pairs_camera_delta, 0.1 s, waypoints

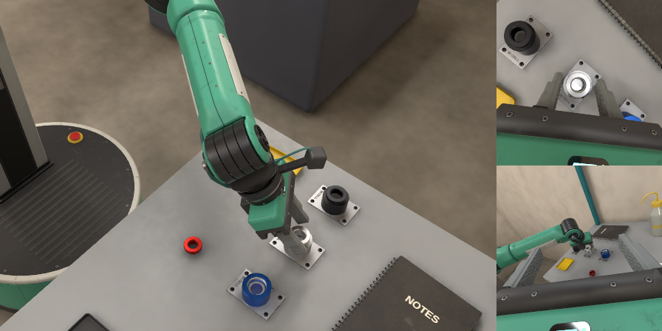R -329 -15 678, 99 2 12, 4 89 -44, 110. L 81 106 950, 47 60 65, -13 77 -63, 48. Camera 845, 4 -63 -77

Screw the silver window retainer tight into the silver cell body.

R: position x=+0 y=+0 z=+0 rotation rx=-0.1 ry=+0.0 rz=+0.0 | L: position x=+0 y=+0 z=+0 rotation rx=+0.0 ry=+2.5 rz=+3.1 grip=-18
